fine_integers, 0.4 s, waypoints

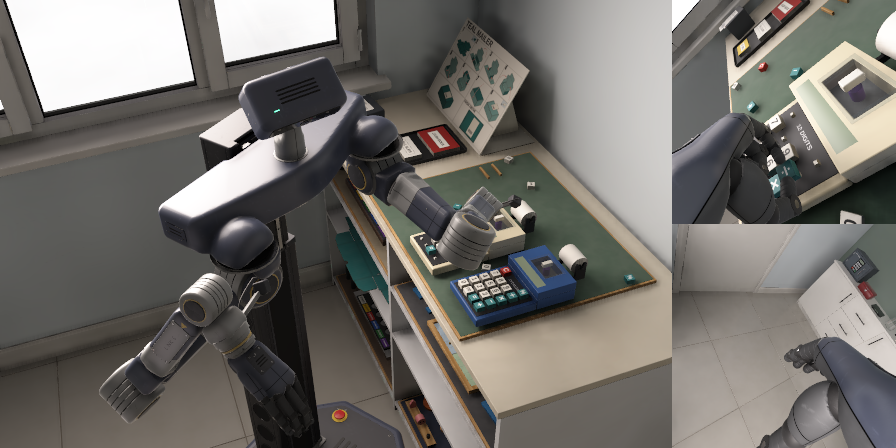R 276 -365 319, 1 0 -100, 100 1 1, 96, tips 15 -12 123, 21 106 124, 4 106 125, -13 107 122, -28 104 102. L 185 449 64, 1 0 -100, 83 -56 0, 8, tips 18 -30 107, 18 -61 109, 7 -45 63, -10 -43 56, -22 -41 51. Base. Camera 940 -962 1406, -50 60 -62, 80 60 -7
27628,-36513,31929,22122,22265,77,9600,1494,-1205,12306,2111,10566,12424,395,10634,12532,-1255,10670,12162,-2815,10437,10222,18502,44926,6392,27744,14715,95,826,1806,-2983,10738,1778,-6108,10860,664,-4510,6257,-999,-4253,5597,-2201,-4134,5063,0,0,0

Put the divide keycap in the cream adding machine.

27630,-36495,31935,22121,22264,74,9600,1492,-1200,12307,2112,10562,12425,393,10631,12533,-1256,10666,12164,-2815,10434,10224,18386,44950,5505,28031,14191,70,0,1804,-3880,10232,1942,-5005,10268,664,-4512,6248,-1016,-4270,5584,-2169,-4134,5052,4,-3,0
